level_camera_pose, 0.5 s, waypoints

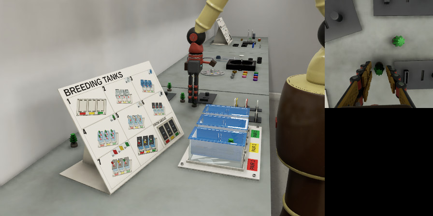R 146 433 1327, 0 100 0, 30 0 95, 36. Base. Camera 479, 0 34 94, 100 1 0
R536608582500600500530500595036 B500500500

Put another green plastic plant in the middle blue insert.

R536608582500600500530500595010
